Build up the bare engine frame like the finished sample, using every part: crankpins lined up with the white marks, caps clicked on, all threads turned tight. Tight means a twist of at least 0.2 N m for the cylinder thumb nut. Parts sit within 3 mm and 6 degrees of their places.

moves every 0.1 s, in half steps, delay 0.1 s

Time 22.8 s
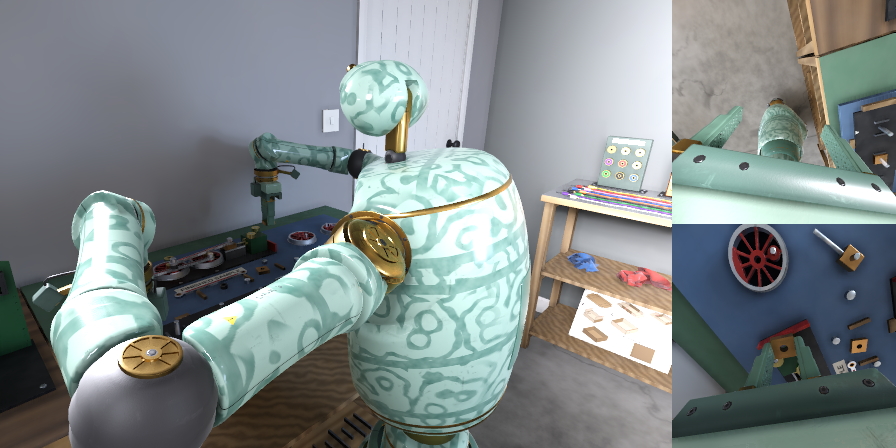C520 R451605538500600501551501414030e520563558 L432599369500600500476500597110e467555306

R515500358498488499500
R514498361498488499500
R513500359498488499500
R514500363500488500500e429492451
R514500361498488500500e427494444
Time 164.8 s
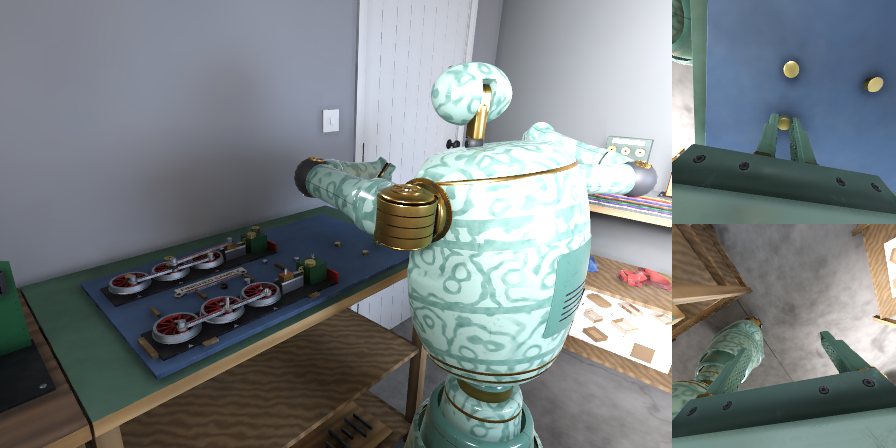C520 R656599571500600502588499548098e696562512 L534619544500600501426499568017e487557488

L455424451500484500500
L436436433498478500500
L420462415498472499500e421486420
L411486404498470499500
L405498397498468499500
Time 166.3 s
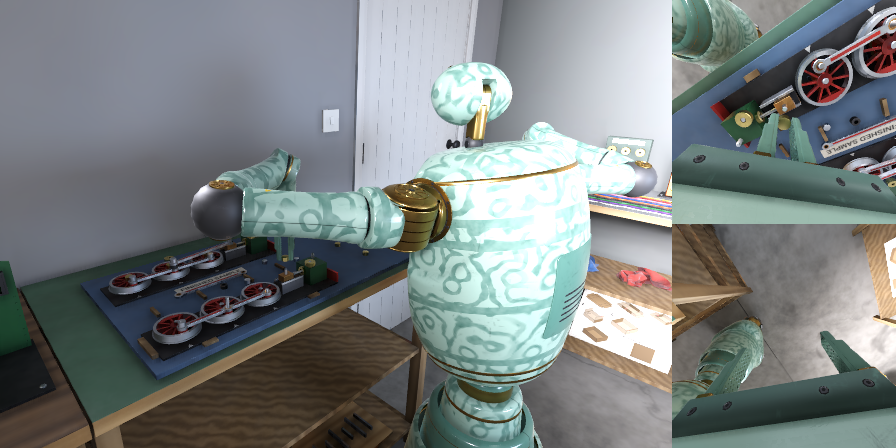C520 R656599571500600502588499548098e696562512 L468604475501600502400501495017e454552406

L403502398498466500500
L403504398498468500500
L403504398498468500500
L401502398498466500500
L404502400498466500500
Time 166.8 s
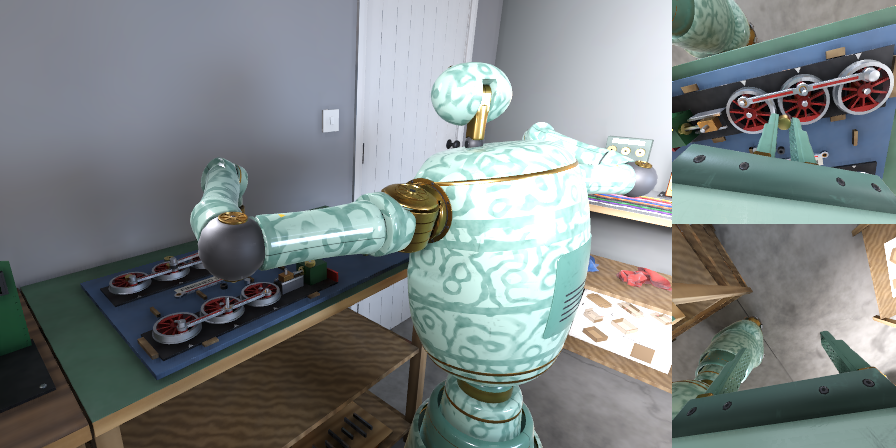C520 R656599571500600502588499548098e696562512 L442604449501600502406501466017e464557381

L414508410498470500500
L427516421496476501500
L445530441497482503500
L461540460499486502500
L481536480
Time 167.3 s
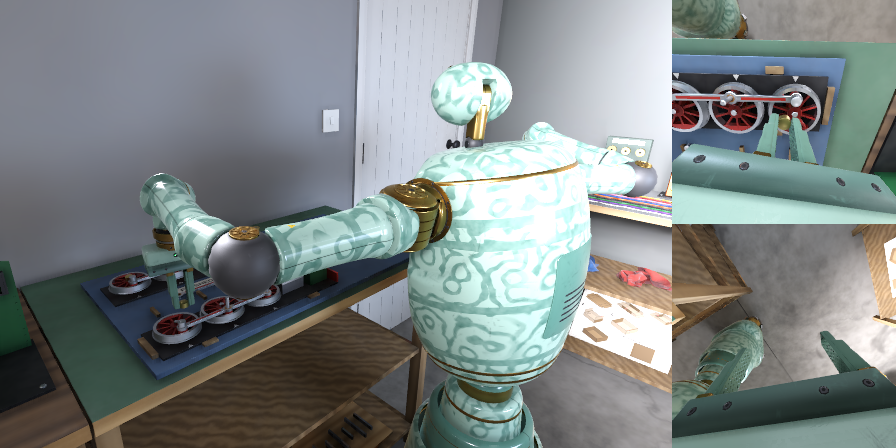C520 R656599571500600502588499548098e696562512 L424609429501600501416501446017e470559373

L494524491
L500512498500500500500
hold
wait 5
L498500500
L494500501500500502500
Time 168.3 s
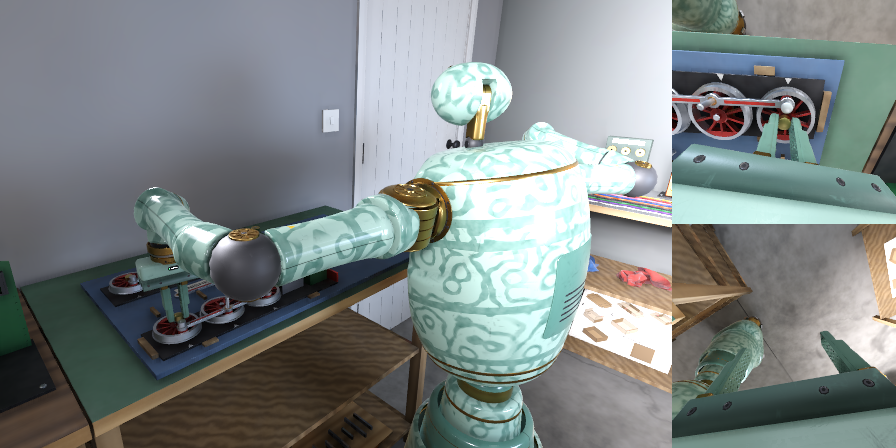C520 R656599571500600502588499548098e696562512 L422613428501600501417501444017e470560373

L490500502
L494502501500500502500
L498506500
L500510500
L500510500
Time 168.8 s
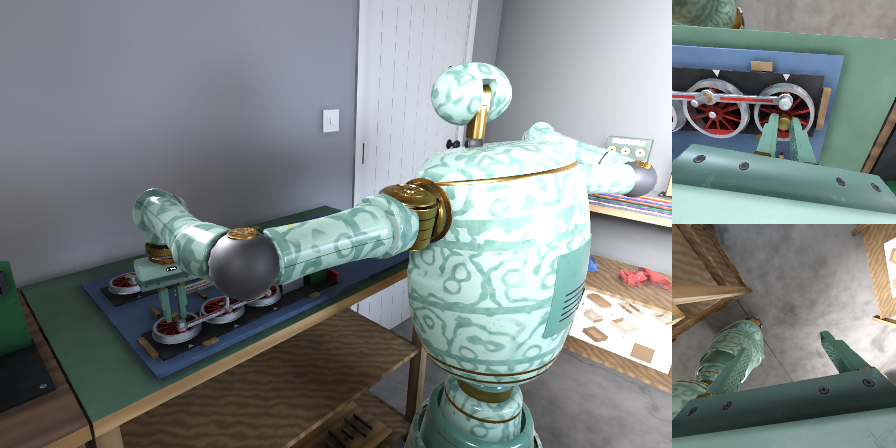C520 R656599571500600502588499548098e696562512 L421614428499600501417500444017e470560373

L500508500
L502510500
L500514500
L500516500
L500500500
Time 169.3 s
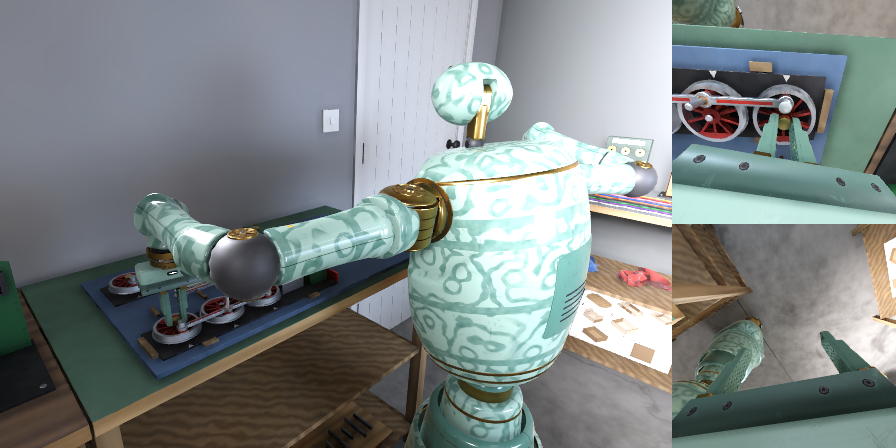C520 R656599571500600502588499548098e696562512 L421616428499600501417500444017e470560374

hold
hold
hold
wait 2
L500500500500500500510
L500500500500500500508
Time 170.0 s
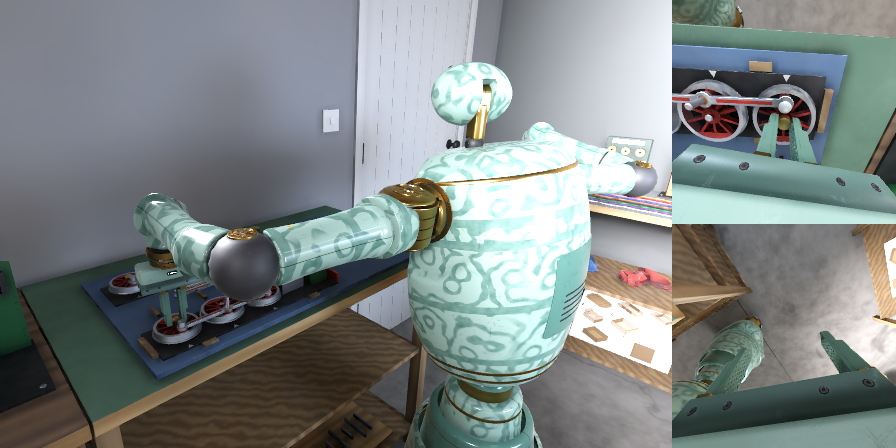C520 R656599571500600502588499548098e696562512 L421616428499600501417500444017e470560374

hold
hold
hold
L500494498
L500490498
L500488500
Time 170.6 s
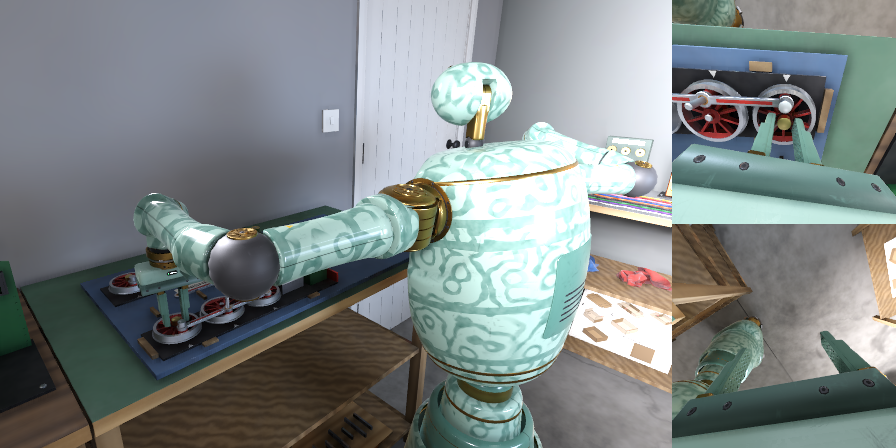C520 R656599571500600502588499548098e696562512 L421616428499600501417500444025e470560374

L502488500
L500488500
L500492500
L500496500
hold
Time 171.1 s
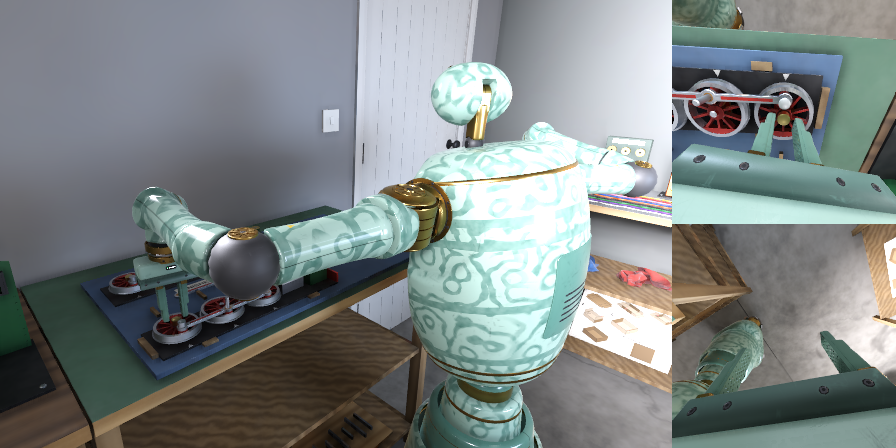C520 R656599571500600502588499548098e696562512 L421613428499600501417500444025e470560373

hold
L500500500500500500475
hold
hold
L502498500
hold
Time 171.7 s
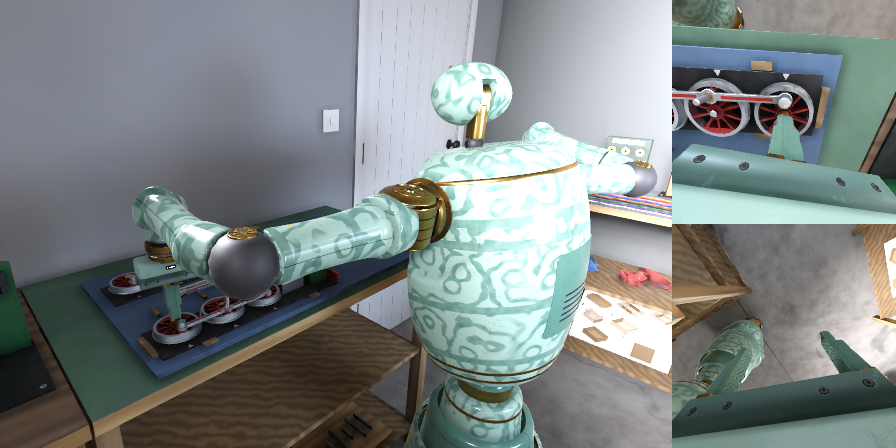C520 R656599571500600502588499548098e696562512 L421613428499600501417500444000e470560374

L500502500
L500506500
L500508500
L500508498
L500510498
L500516498
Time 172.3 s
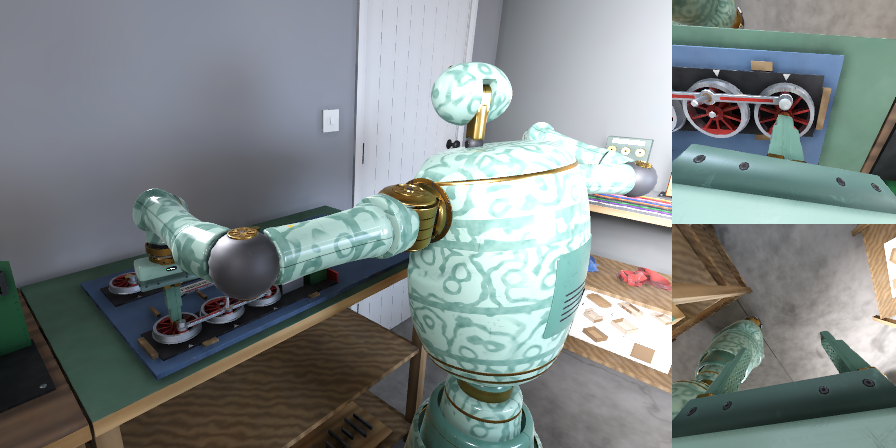C520 R656599571500600502588499548098e696562512 L421614428499600501417500444000e470560374

L500520498
L500524498
L498502499500500500500
hold
L500500500500500500500
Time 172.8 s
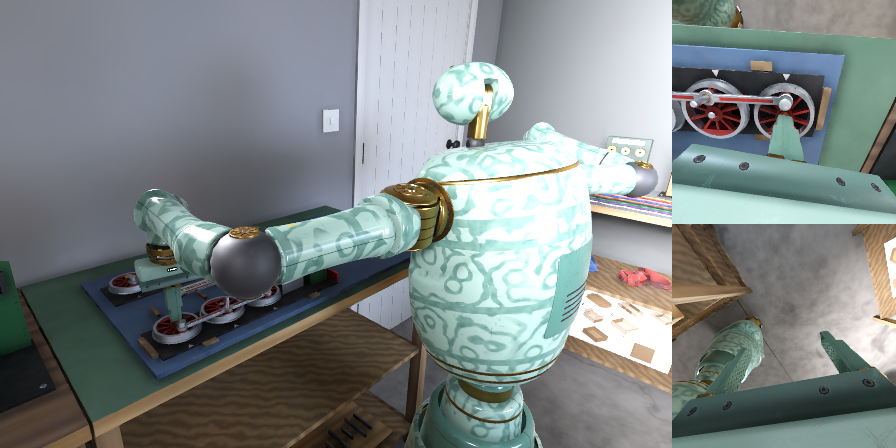C520 R657599571500600502588499548098e696562512 L421614428499600501417500444000e470560374

hold
hold
hold
L500488498
L500478500500500500530
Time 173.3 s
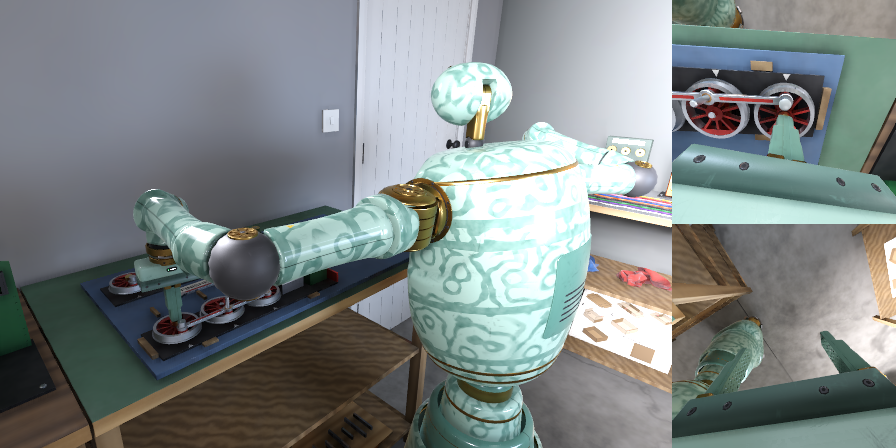C520 R656599571500600502588499548098e696562512 L421614428499600501417500444000e470560373

L503474505
L506478515
L512488534
L520496557
L530500581498502500500
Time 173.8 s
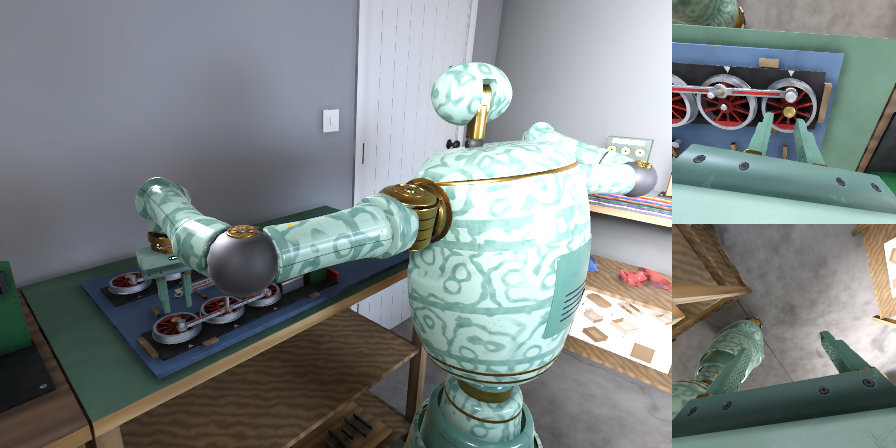C520 R656599571500600502588499548098e696562512 L422609432499600501417500444030e469559375

L537500602500504500500
L540498616
L542498624500502500500
L545500625500502500500e461486594
L545500625500504500500e466490599
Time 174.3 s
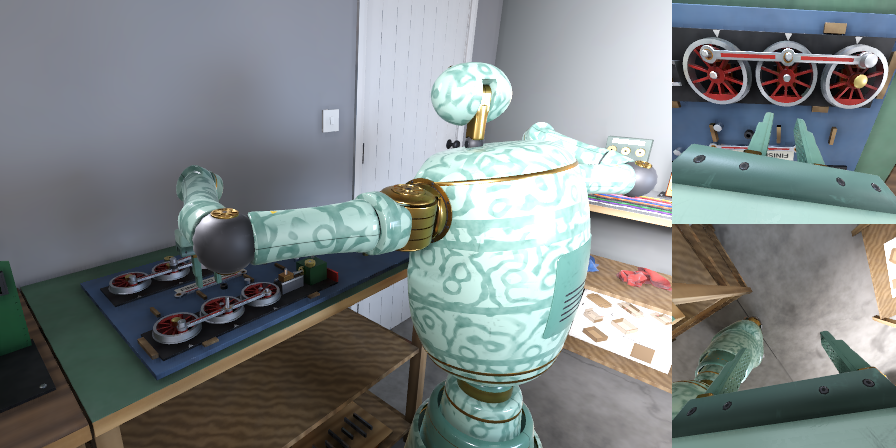C520 R656599571500600502588499548098e696562512 L431609459499600500416499446030e459558391

L542498622e474494603
L542500624
L542498624502502500500
L544498621502504500500
L538502606
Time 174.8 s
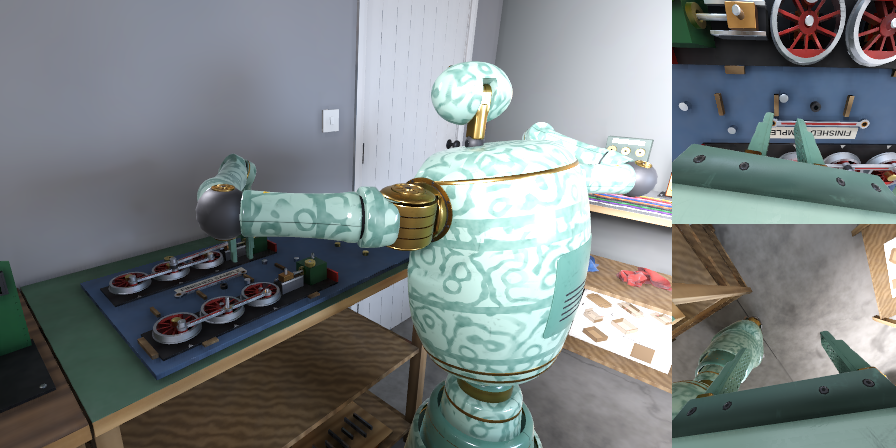C520 R656599571500600502588499548098e696562512 L443609492499600500415499448030e452556420

L530510589
L520522565
L512530542500502502500
L507528519
L501520506
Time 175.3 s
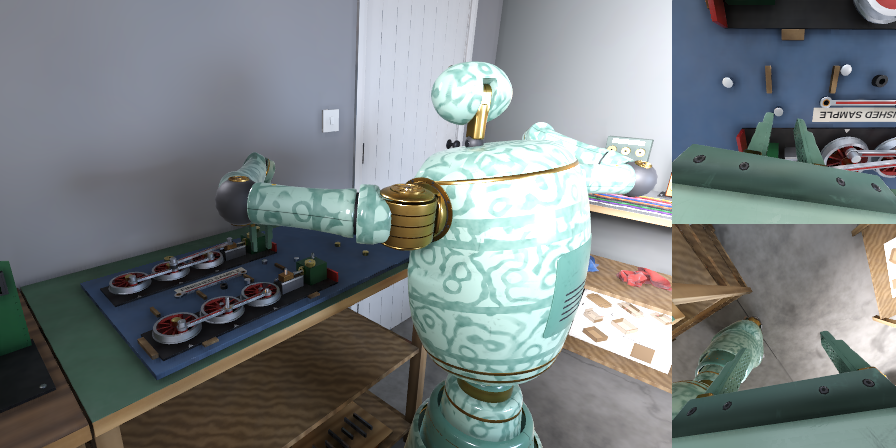C520 R656599571500600502588499548098e696562512 L451613514500600500414499449030e454558441

L500510498502500500500
L500504498
hold
hold
hold
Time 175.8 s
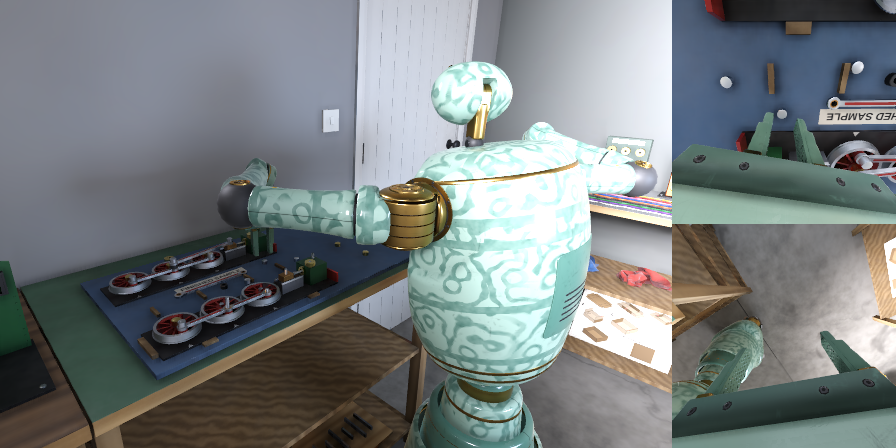C520 R656599571500600502588499548098e696562512 L451616514500600500414500449030e454560441

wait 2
L502504500
L502512501
L504524501502500500500
L504530501
L504526499
L502518501
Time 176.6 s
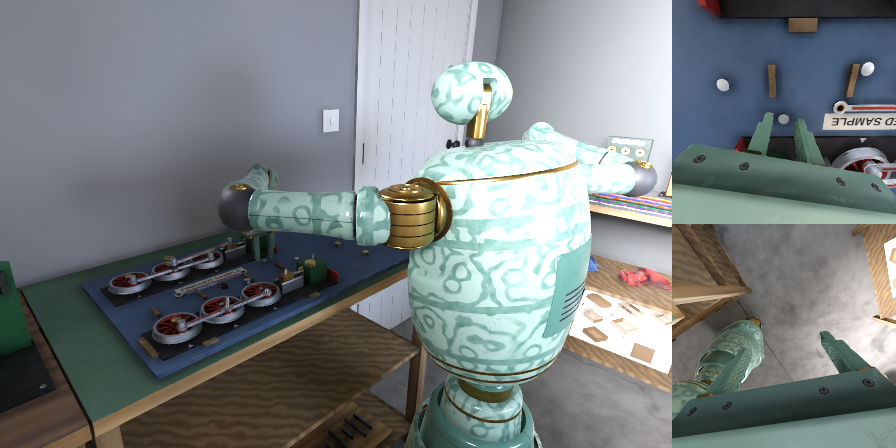C520 R656599571500600502588499548098e696562512 L452621515500600501414500449030e454563441

hold
hold
hold
L500500498500500500470
hold
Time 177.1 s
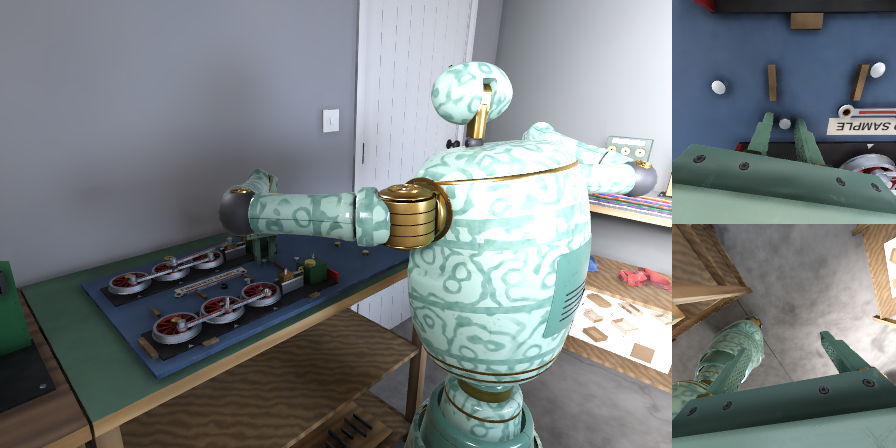C520 R656599571500600502588499548098e696562512 L452623515500600501414500449030e455564442

L500500498
hold
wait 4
L500486498
L499470496
L502444483
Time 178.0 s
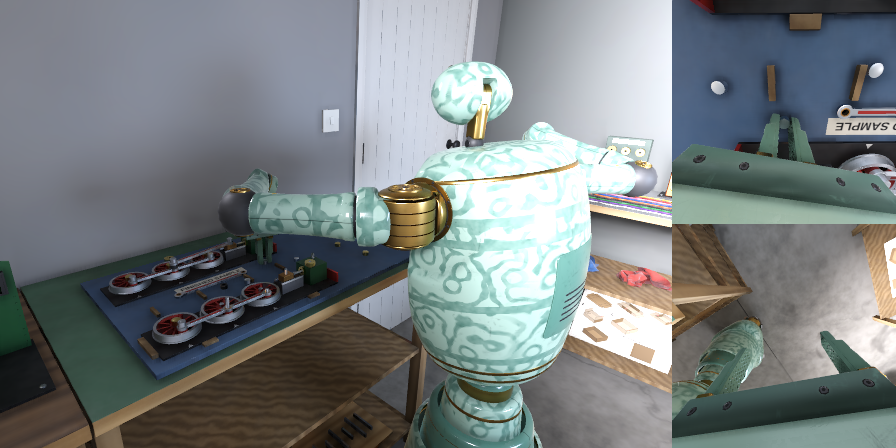C520 R656599571500600502588499548098e696562512 L452622515500600501414500449014e454563441

L506428466
L512432438500498500500
L518450413500496498500
L523472390
L525490373498496499500
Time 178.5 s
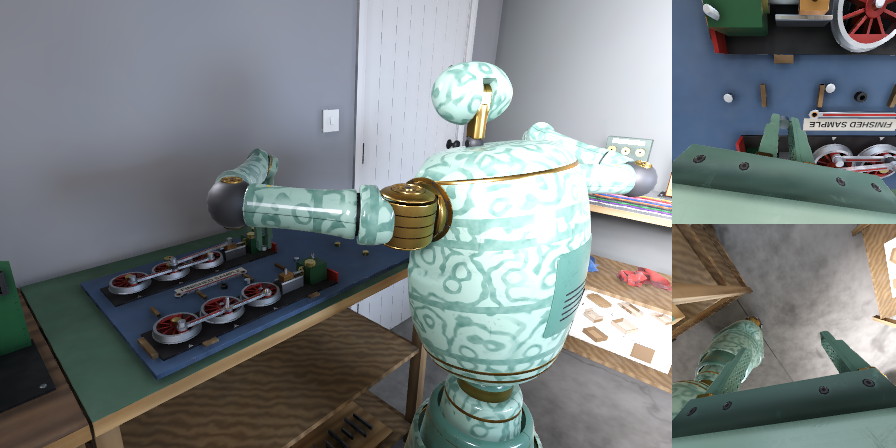C520 R656599571500600502588499548098e696562512 L454607503499600502414500448014e453556429

L525500366498496499500
L525500366498496499500
L525500381500496498500
L521502398500496498500
L515508424
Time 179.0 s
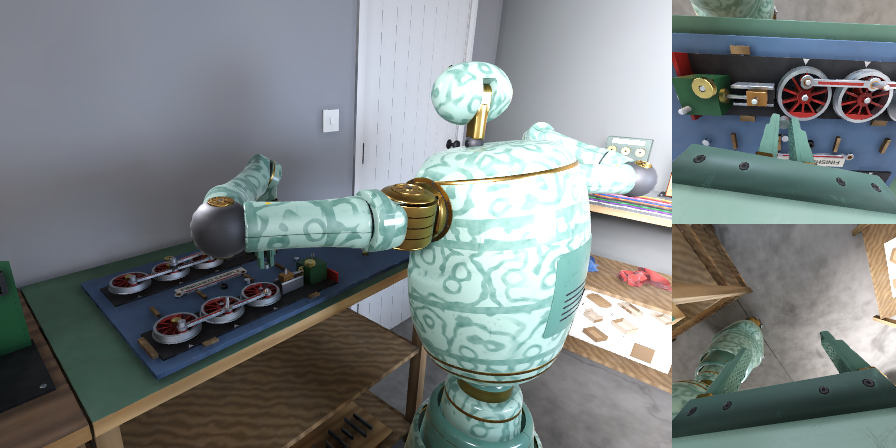C520 R656599571500600502588499548098e696562512 L460606470499600502416500445014e457557396

L511514450498498499500
L506518476
L502518491
hold
hold
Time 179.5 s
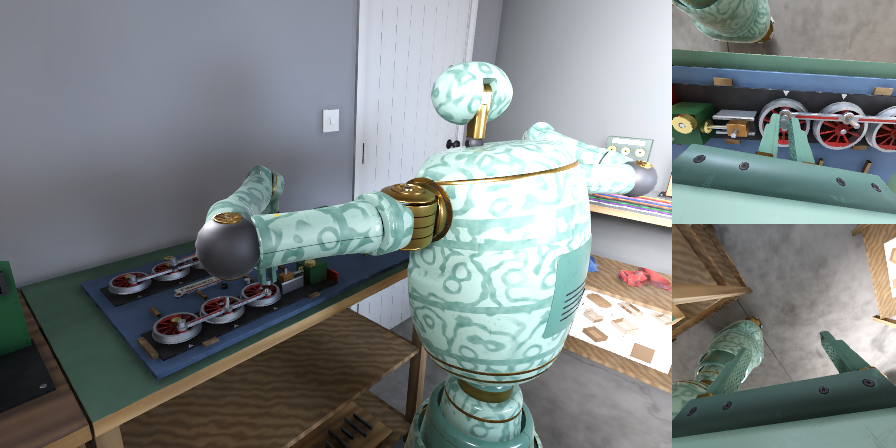C520 R656599571500600502588499548098e696562512 L462610458500600501417500444014e462558385

L500500500
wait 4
L500502500
L498506500
L498508499
L498510499
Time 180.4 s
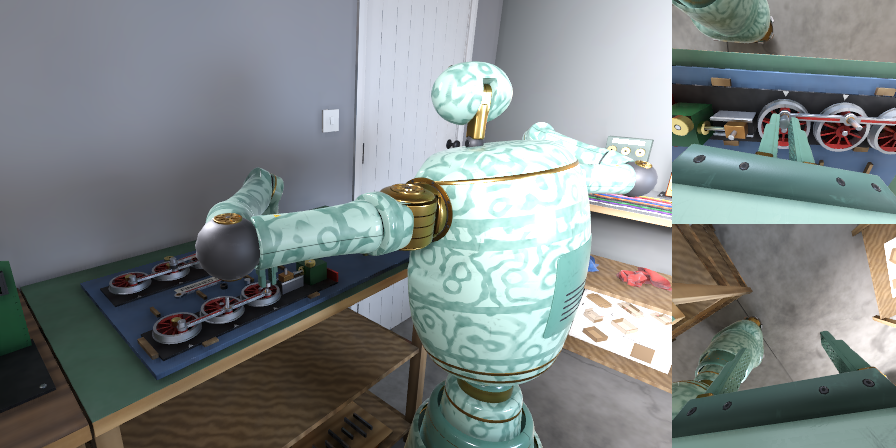C520 R656599571500600502588499548098e696562512 L462611458500600501417500444014e462559385

L500510500
L500510500
L500508500
L500508500
L500508500
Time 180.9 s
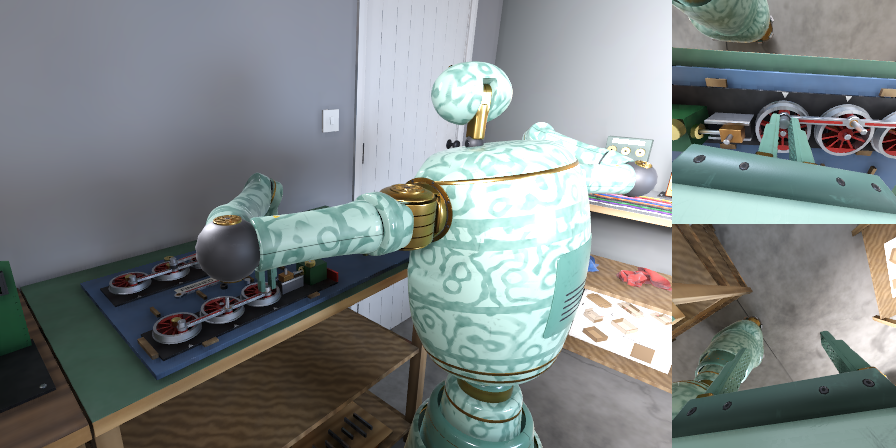C520 R656599571500600502588499548098e696562512 L461614458500600501417500444014e462559385

L500510500
L500514500
L498516500
L498500500
L498500500
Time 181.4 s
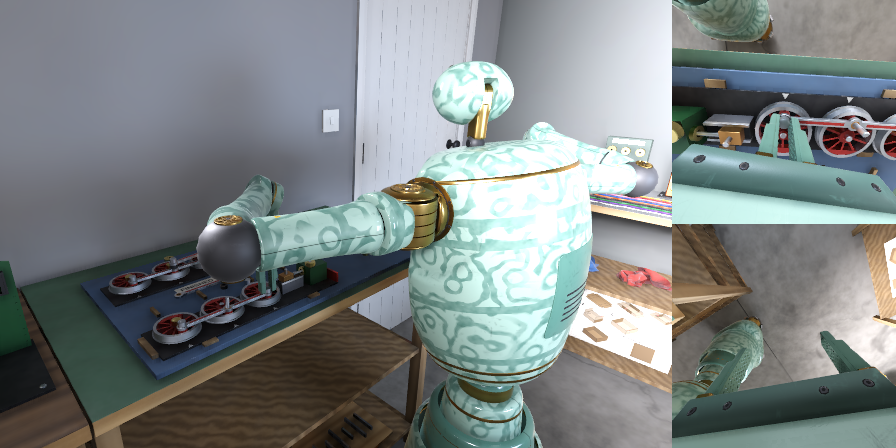C520 R657599571500600502588499548098e696562512 L462615458499600501417500444014e462559385

hold
hold
hold
hold
L500500500
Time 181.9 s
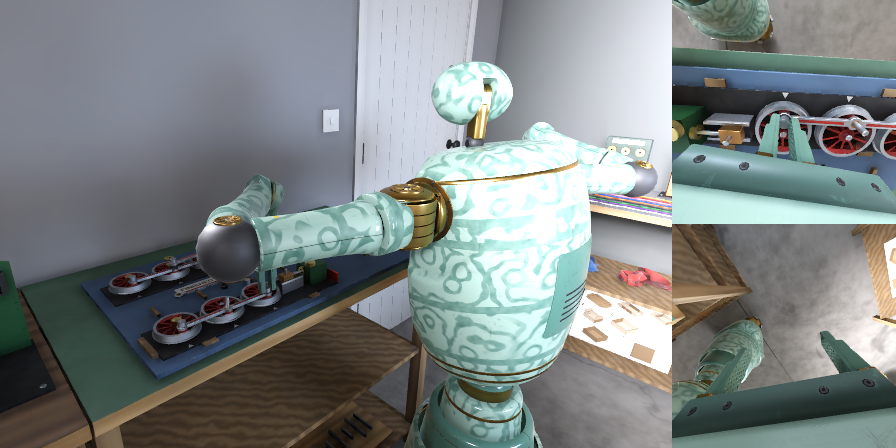C520 R656599571500600502588499548098e696562512 L461614458500600501417500444014e462559385

hold
hold
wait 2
L500500500500500500510
L500500500500500500508
hold
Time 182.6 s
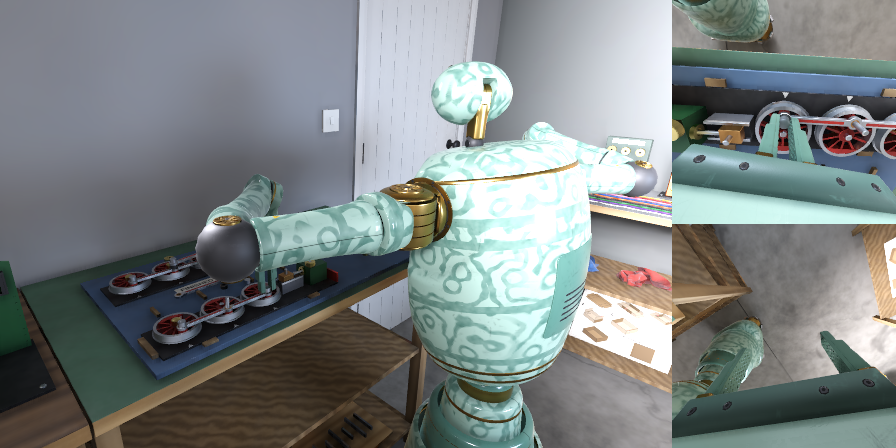C520 R656599571500600502588499548098e696562512 L461614458500600501417500444022e462559385

hold
L500498498
L500494498
L502490500
L502488500
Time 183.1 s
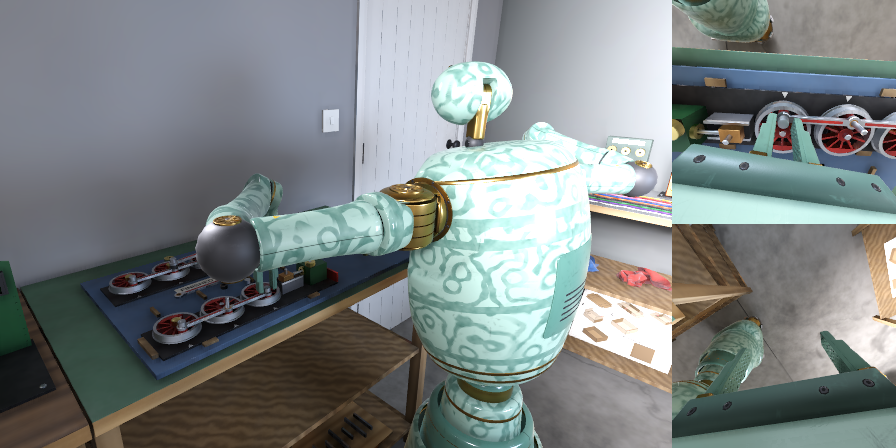C520 R656599571500600502588499548098e696562512 L461614458500600501417500444022e462559385

L500488500
L500490500
hold
hold
L500500500500500500478
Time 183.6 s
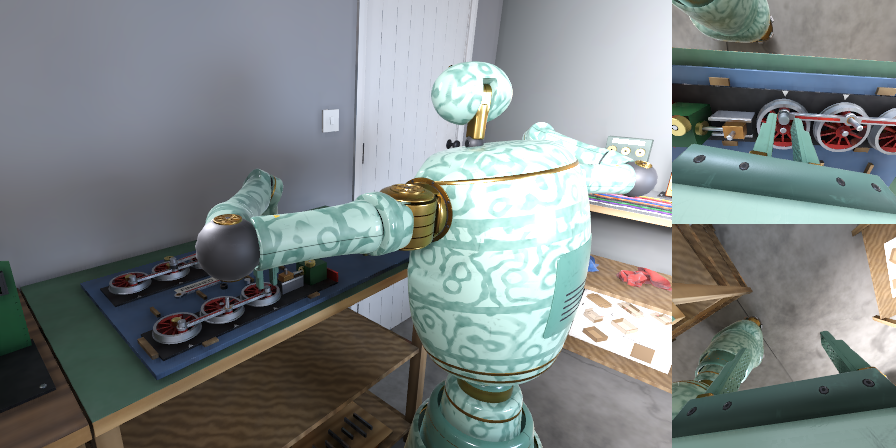C520 R656599571500600502588499548098e696562512 L462611458500600501417500444022e462559385

hold
hold
hold
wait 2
L501504498
L501508498
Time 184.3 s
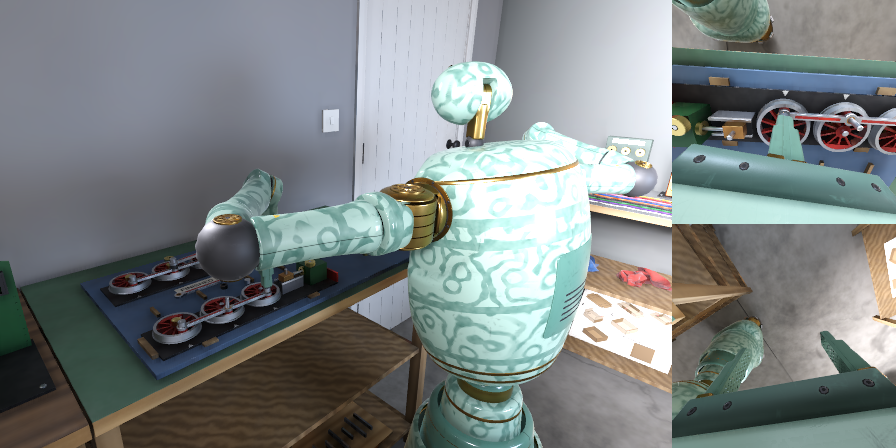C520 R656599571500600502588499548098e696562512 L461612458500600501417500444000e462559385

L500510500
L500512500
L498516500
L496518501
L496522501
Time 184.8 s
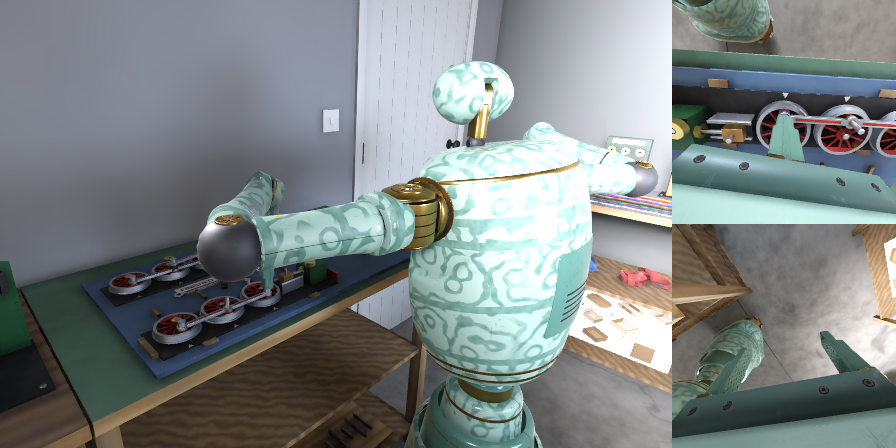C520 R657599571500600502588499548098e696562512 L462613458500600501417500444000e462559384

L498502500
hold
L499500502
hold
hold
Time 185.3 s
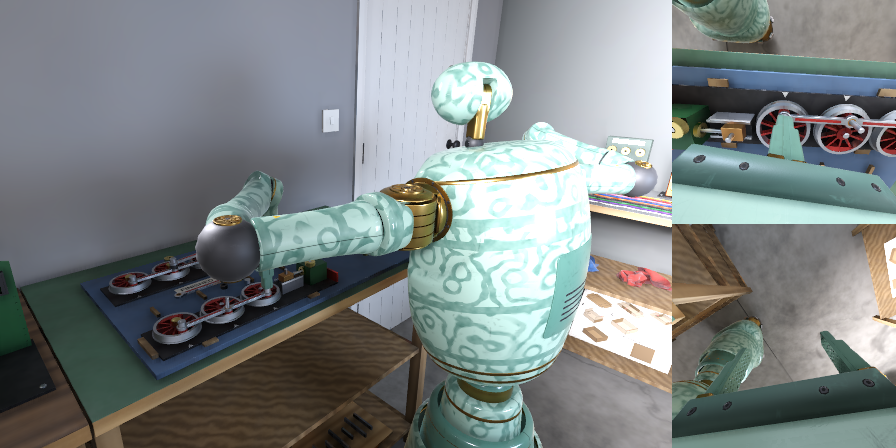C520 R656599571500600502588499548098e696562512 L462612458500600501417500444000e462559385

hold
L500488502
L503472505500500502533
L512462516
L526462531500502500500
L546476555
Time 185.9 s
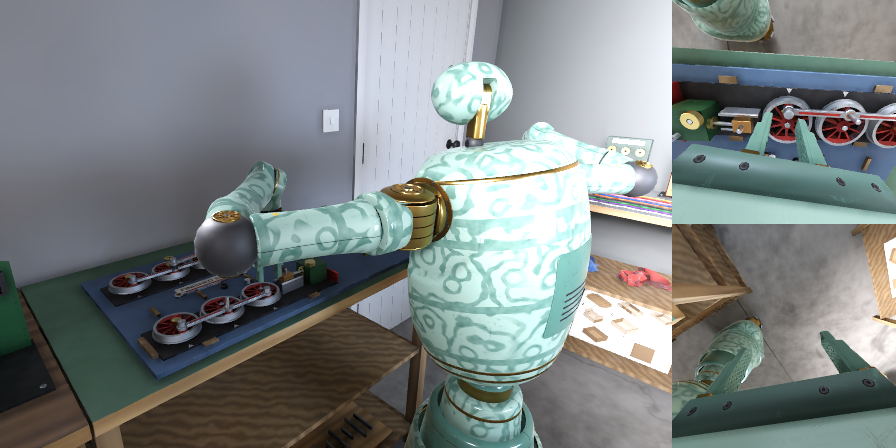C520 R656599571500600502588499548098e696562512 L463607460499600501417500444033e461558386

L564490577500502500500
L578500594
L589500604500504500500
L594500609500504500500
L595500611500504500500
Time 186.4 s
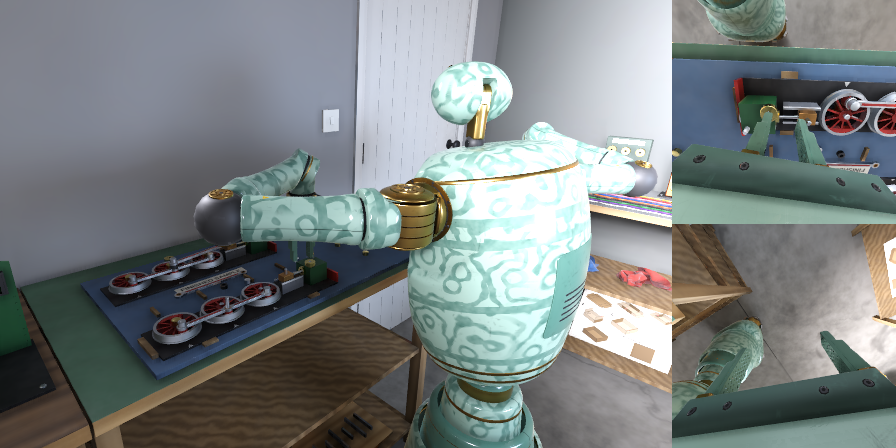C520 R656599571500600502588499548098e696562512 L483605483499600501415499447033e453557413

L593500613
L593500613502502500500
L593502611502504500500
L593504611
L584514601502502501500
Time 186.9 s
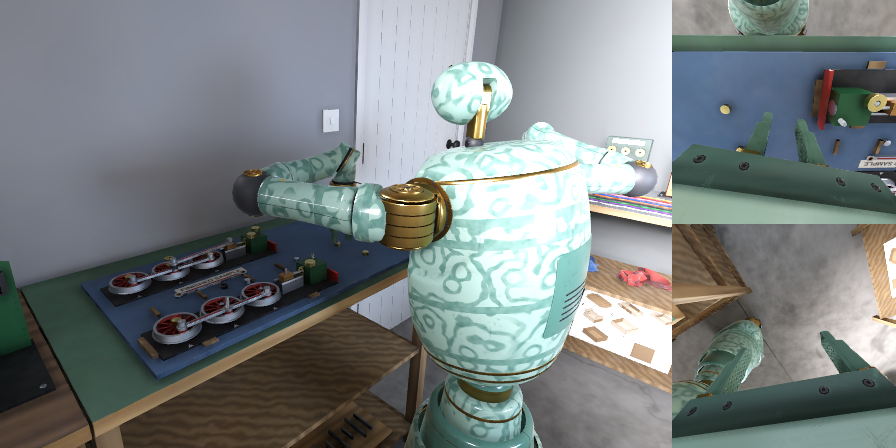C520 R656599571501600502588499548098e696562512 L508605513499600500414499449033e459558454

L571528588502502501500
L553544567
L536550545502502500500
L518544524
L504530509
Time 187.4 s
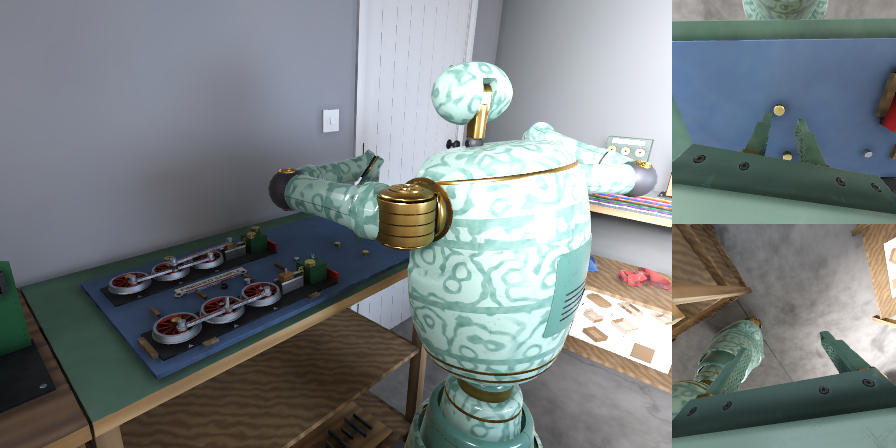C520 R656599571500600502588499548098e696562512 L523614531498600500413498451033e474562477

hold
hold
hold
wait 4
L502506500
L504514499501500498500
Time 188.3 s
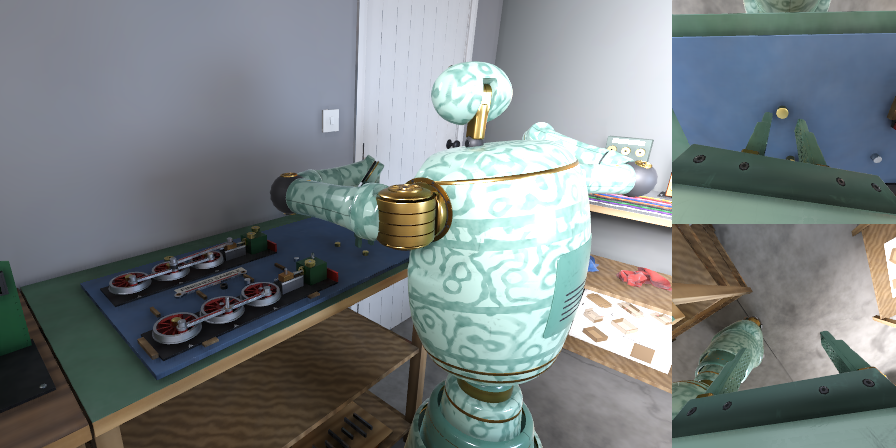C520 R656599571500600502588499548098e696562512 L523617531499600501413499450033e474564477

L506524499
L506528499501500498500
L504526499
L502516500
L502508500
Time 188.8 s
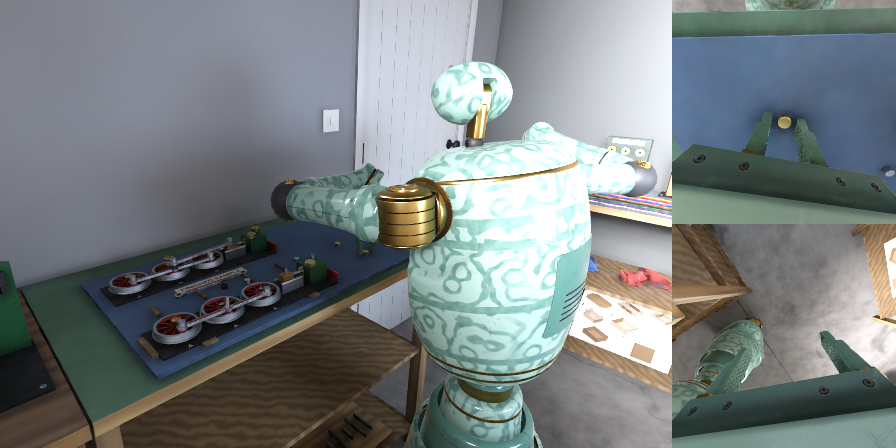C520 R656599571500600502588499548098e696562512 L524623531500600501413501450033e475569477

hold
hold
hold
L500498498500500500467
L498498499
hold
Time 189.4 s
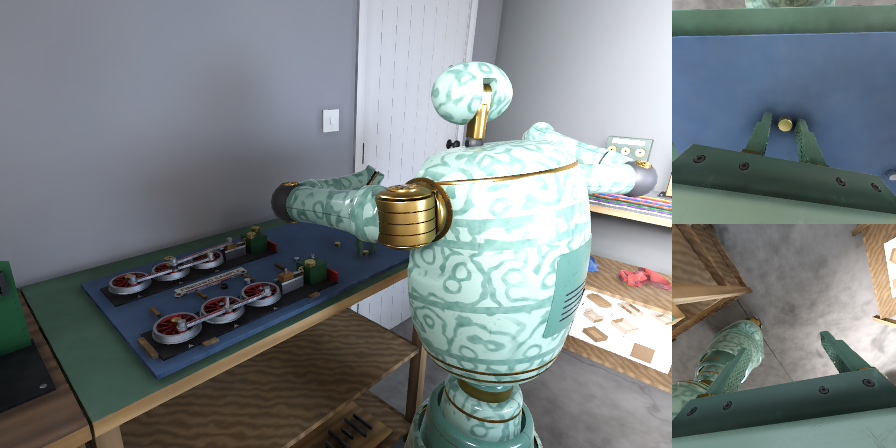C520 R656599571500600502588499548098e696562512 L524624531500600501413501450025e475569477

hold
hold
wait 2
L500486498
L499470496
L488444486
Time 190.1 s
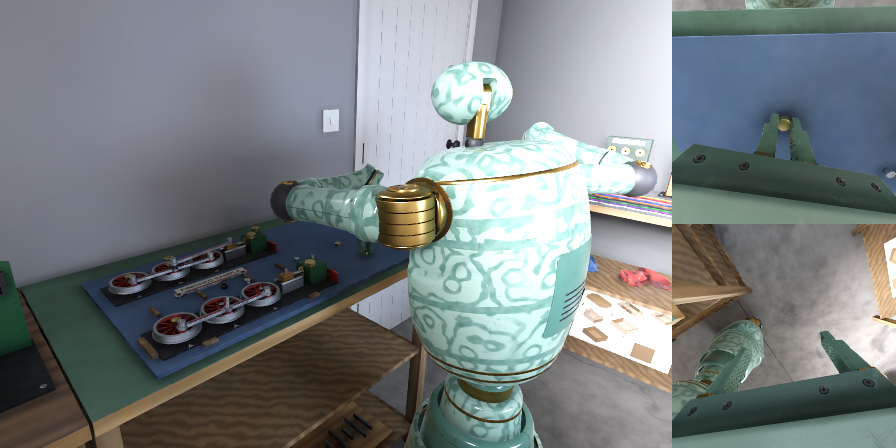C520 R656599571500600502588499548098e696562512 L524622531500600501413501450016e474569477

L475424475500498500500
L456424453
L439436436498498499500
L423460418498498499500
L411484406498496500500
